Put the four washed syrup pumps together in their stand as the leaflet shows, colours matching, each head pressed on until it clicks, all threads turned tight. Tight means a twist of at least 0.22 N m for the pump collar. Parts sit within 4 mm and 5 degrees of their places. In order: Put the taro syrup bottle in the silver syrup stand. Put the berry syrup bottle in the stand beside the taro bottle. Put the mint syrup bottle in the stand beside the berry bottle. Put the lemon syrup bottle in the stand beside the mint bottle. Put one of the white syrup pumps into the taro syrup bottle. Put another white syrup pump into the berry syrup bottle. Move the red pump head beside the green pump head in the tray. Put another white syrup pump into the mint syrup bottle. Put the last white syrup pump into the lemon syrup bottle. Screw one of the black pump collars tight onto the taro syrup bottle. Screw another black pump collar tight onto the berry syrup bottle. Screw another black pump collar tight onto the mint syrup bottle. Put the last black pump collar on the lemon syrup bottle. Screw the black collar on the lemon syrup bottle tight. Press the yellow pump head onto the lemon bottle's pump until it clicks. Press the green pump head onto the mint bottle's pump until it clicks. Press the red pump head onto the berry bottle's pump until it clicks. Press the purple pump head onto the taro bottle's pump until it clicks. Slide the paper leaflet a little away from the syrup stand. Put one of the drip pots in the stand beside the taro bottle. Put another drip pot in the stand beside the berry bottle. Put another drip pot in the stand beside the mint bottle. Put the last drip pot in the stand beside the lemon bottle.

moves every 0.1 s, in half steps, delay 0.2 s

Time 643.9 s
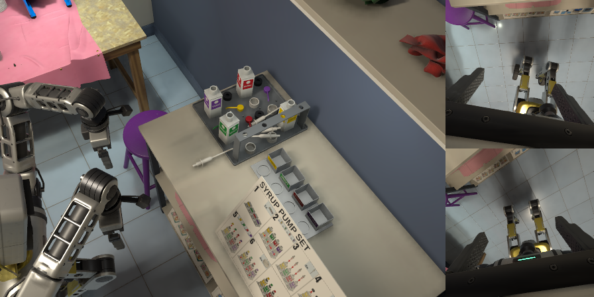C558 R443746344500600500524500403110e410718285 L425755405500600500524500403110e362726428

hold
R500498500 L500498500
R500490500e500490500 L500490500e500490500
R500482500e500480500 L500480500e500480500
R500472500e500470500 L500472500e500470500
R500464500e500464500 L500464500e500464500
R500454500e499460502 L500456500e501458498
R500448500e500460504 L500448500e501456496
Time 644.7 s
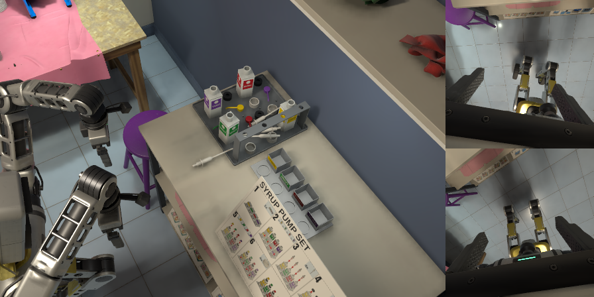C558 R443742344500600500524500403110e410714285 L425751405500600500524500403110e362722428

R500452500e501460503 L500452500e501458498
R500456500e502460501 L500456500e501458498
R500458500e500458500 L500460500e500458500
R500458500e500458500 L500458500e500458500
R500462500e500458500 L500460500e499460502
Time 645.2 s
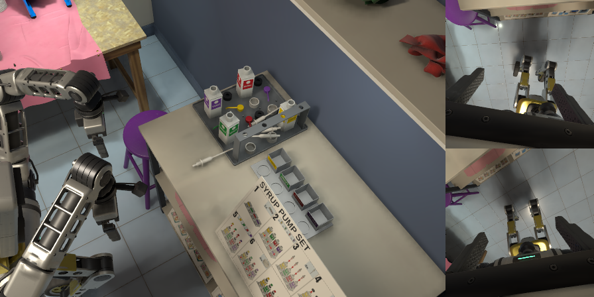C558 R443730344500600500524500403110e411703286 L425738405500600500524500403110e362711428

R500460500e500458500 L500460500e500460500
R500460500e500458500 L500460500e500458500
R500456500e500458500 L500458500e500458500
R500458500e500458500 L500458500e500458500
R500462500e501458498 L500460500e499458502
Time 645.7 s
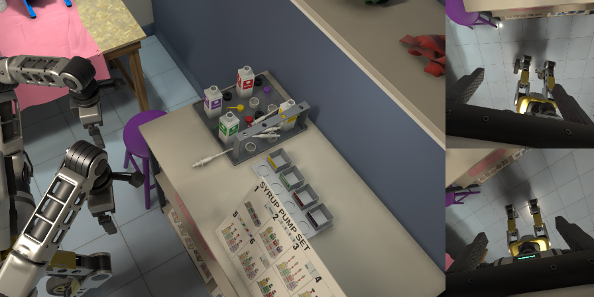C558 R443719344500600500524500403110e410692286 L425727405500600500524500403110e362700428

R500460500e501458498 L500460500e500458500
R500456500e500458500 L500456500e500458500
R500458500e500458500 L500458500e500458500
R500460500e500458500 L500460500e500458500
R500458500e500458500 L500460500e500458500
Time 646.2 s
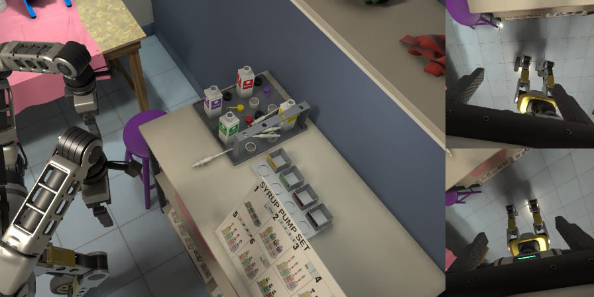C558 R443707344500600500524500403110e411681286 L425716405500600500524500403110e362688428

R500458500e500458500 L500458500e500458500
R500458500e500458500 L500458500e500458500
R500458500e500458500 L500458500e500458500
R500460500e500458500 L500460500e500458500
R500458500e500458500 L500458500e500458500
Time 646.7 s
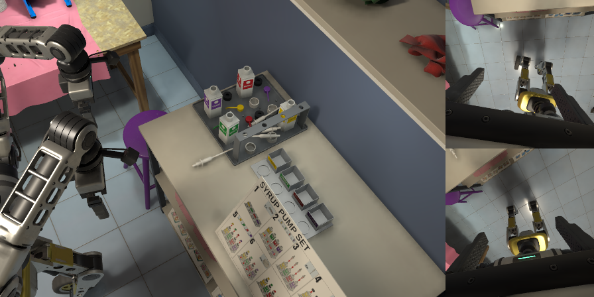C558 R443696344500600500524500403110e411669286 L425705405500600500524500403110e362677428

R500458500e500458500 L500458500e500458500
R500462500e499458497 L500462500e499460502
R500470500e500458496 L500470500e498462506
R500480500e500468496 L500480500e498472506
R500490500e499484497 L500490500e499486502
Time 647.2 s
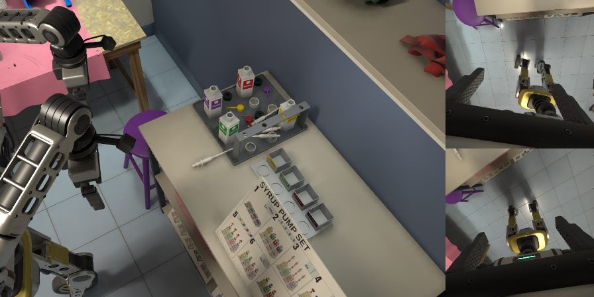C558 R443685344500600500524500403110e410658286 L425694405500600500524500403110e362666428

hold
hold
B501500500
B507500498
B519500496
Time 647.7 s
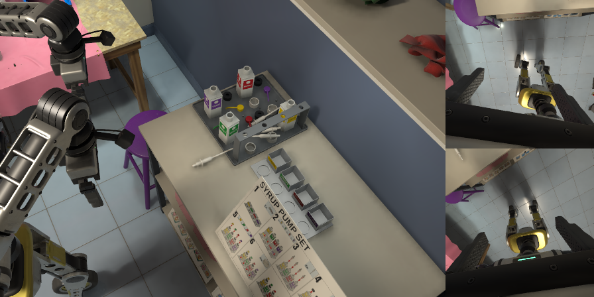C558 R443683344500600500524500403110e410654285 L425691405500600500524500403110e362662428

B532500493
B544500490
B553499488
B560499487
B564499486
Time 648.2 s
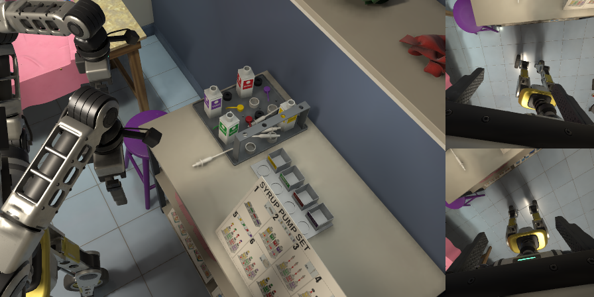C558 R457682346500600500522500402110e421654287 L441691407500600500522500402110e375662431

B565499485
B564499486
B559499487
B552500488
B543500490
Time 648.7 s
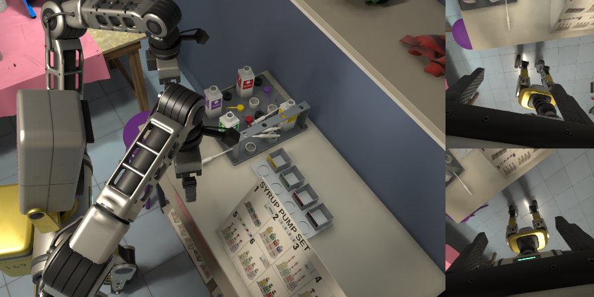C558 R492683348500600500517500401110e452654291 L479691410500600500517500401110e414662438

B532500493
B520500496
B508500497
B501500495
B498500488
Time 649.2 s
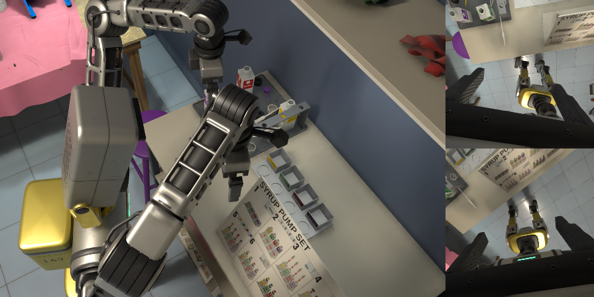C558 R510683348500600500514500401110e471654293 L499691411499600500514500401110e438662441

B499500479
B500500469
L502500499 B501500461
R500500498 L502500498 B501500454
B501500447
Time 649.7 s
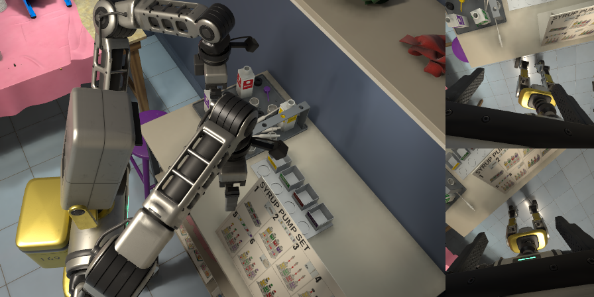C558 R509683342500600500507500400110e468654290 L503691405500600500507500400110e443662440

B500500441
B500500435
B500500429
B500500425
R500500498 L500500498 B500500422
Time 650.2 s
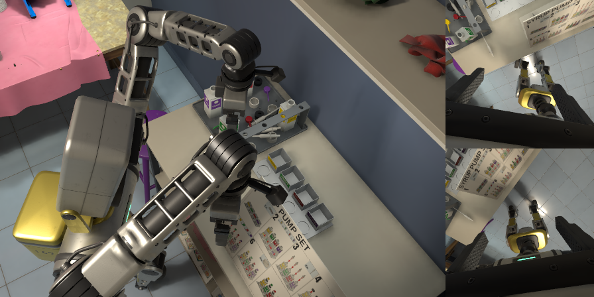C558 R508683324500600500485500401110e457654282 L515691387500600500485500401110e463662434

B500500419
B500500417
B500500416
B500500417
B500500418
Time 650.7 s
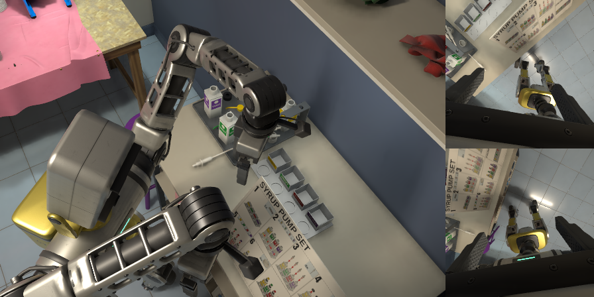C558 R498683300500600500457500410110e438654275 L524691358500600500457500410110e488662418

B500500420
B500500422
B500500426
B500500430
B500500436
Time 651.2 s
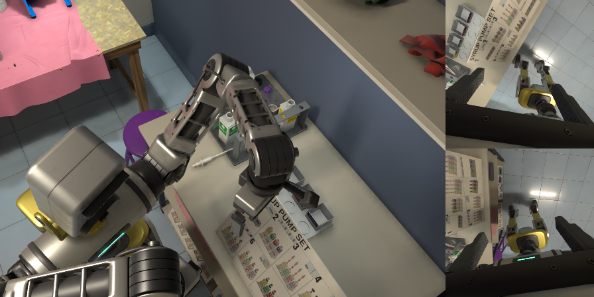C558 R482683280500600500432500427110e417654274 L524691328500600500432500427110e508662396

B500500442
R501500501 B500500449
L501500501 B500500456
B500500464
B500500472
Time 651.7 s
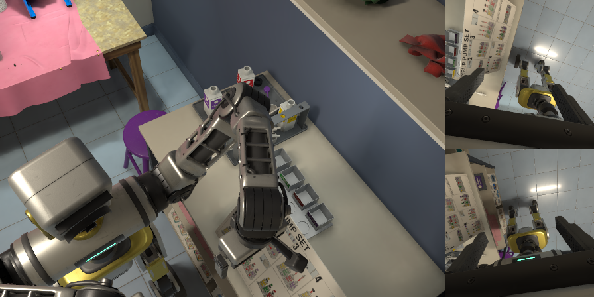C558 R467682269500600500418500443110e402654278 L518691306500600500418500443110e518662375

B500500481
B500500489
R502500501 L500500503 B497500496
B487500500
B472500501
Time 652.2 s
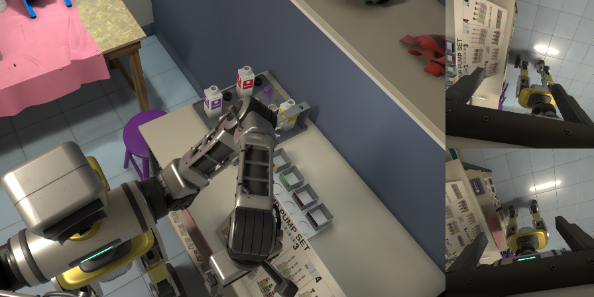C558 R461683265500600500413500450110e396654280 L515691299500600500413500450110e520662366

B457500500
B447500499
B442500499
B444500500
B450500500
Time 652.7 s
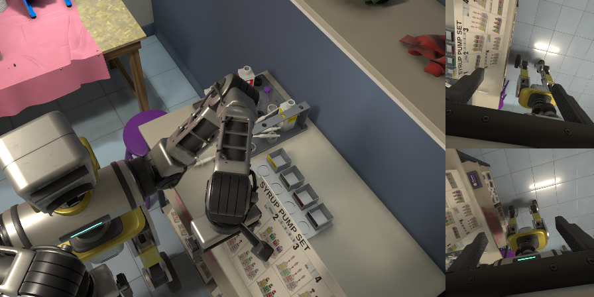C558 R452682283500600500413500450110e388654295 L506691317500600500413500450110e512662381

B462500500
B477500500
B492500500
hold
hold
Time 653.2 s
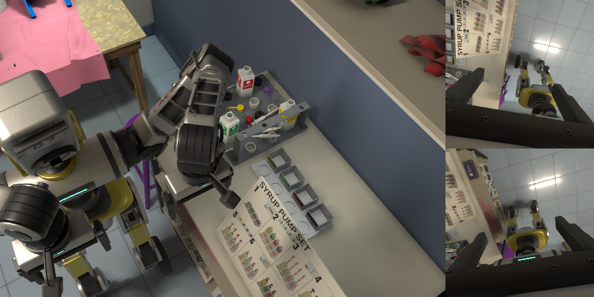C558 R441682301500600500413500450110e376654315 L495691335500600500413500450110e500662401

hold
hold
hold
L501500498
hold
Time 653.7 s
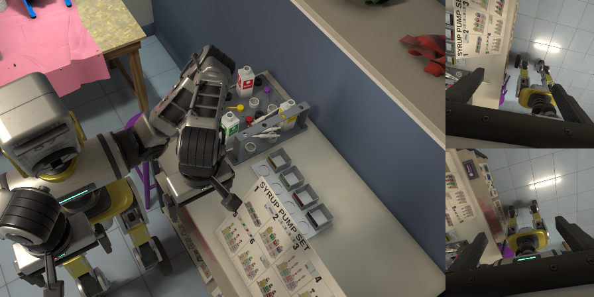C558 R441682300500600500413500450110e376654315 L495691334500600500413500450110e501662401

hold
hold
E510503
E532509
E563518
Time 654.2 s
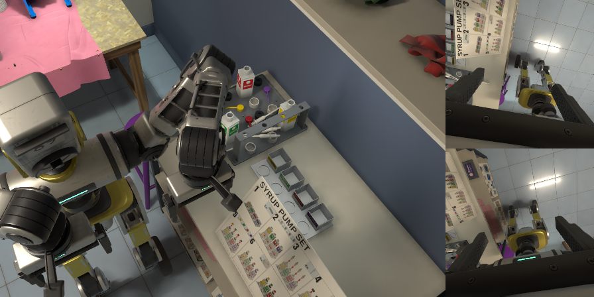C558 R441683300500600500413500450110e376654315 L495691334500600500413500450110e500662401

E596528
E624536
E643542
E652544
E648543
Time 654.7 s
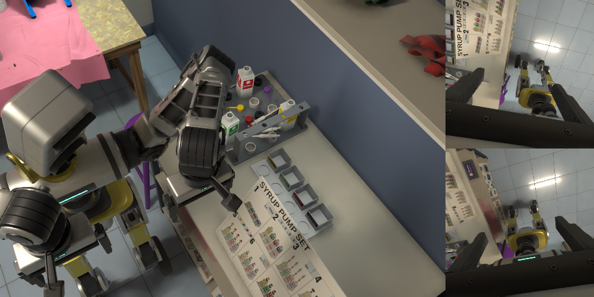C558 R441683300500600500413500450110e376654315 L495691334500600500413500450110e500662401

E634539
E610532
E578522
hold
hold
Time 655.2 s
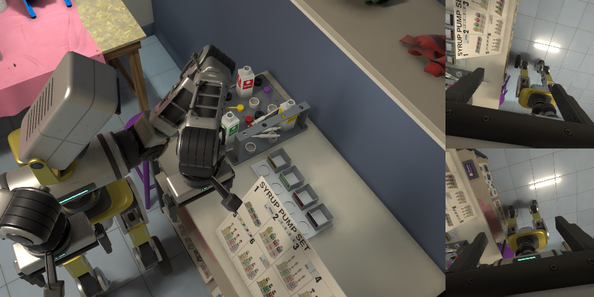C558 R441683300500600500413500450110e376654315 L495691334500600500413500450110e500662401

hold
hold
hold
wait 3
L505500504500498500500
L514498509499492497500
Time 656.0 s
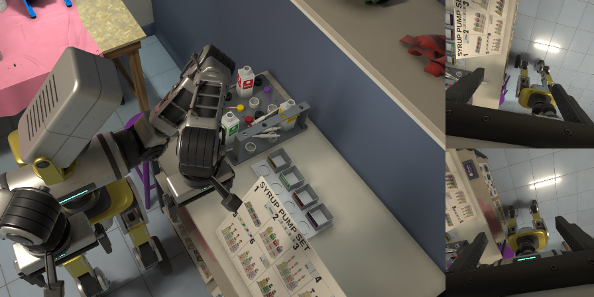C558 R441683300500600500413500450110e376654315 L495691334500600500413500450110e500662401

L524498515498486495500e493498519
L535496523498480493500e491498526
L544494532497474490500e491500533
L553494542496468488500e490502541
L561496551496464488500e487504549
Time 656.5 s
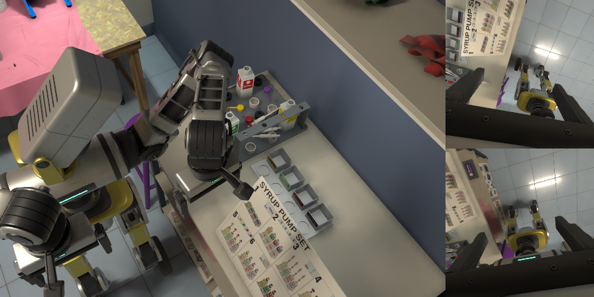C558 R441683300500600500413500450110e376654315 L501690338504600499420502440110e500662405

L568496561495460490500e486506552
L572498574495456490500e484510558
L572504584495452490500e483516562
L572510593494450492500e484522564
L571516601493448495500e483526566
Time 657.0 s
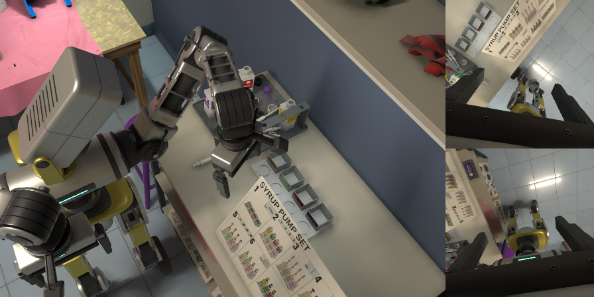C558 R441683300500600500413500450110e376654315 L519690354514599498447505415110e497664418

L567524606492448497500e483532566
L560534608494450498500e486538565
L552544607496450501500e487542561
L544552604494452504500e489546557
L538560598495456507500
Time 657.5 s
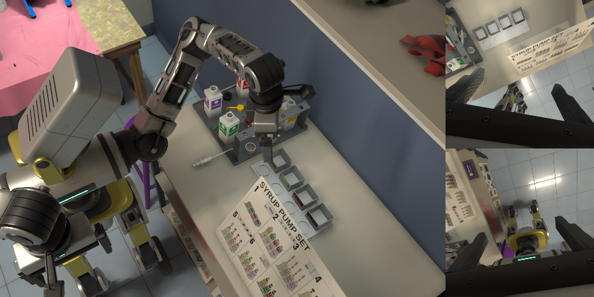C558 R441682300500600500413500450110e376654315 L536696381518598499492500400110e493672436

L533566590497460508500
L526572579497464508500e496552541
L517572567497468509500e500554538
L513572555499472510500e500550532
L510568546501476511500e500542523
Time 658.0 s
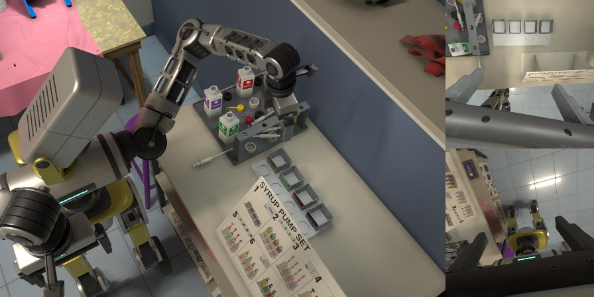C558 R441683300500600500413500450110e376654315 L545713405512599500529496404110e490685450

L507562536501480509500e502542520
L503556527499484508500e503538516
L500548519500488506500e502532513
L499538515500490506500e501524509
L499528510501494504500e502518505
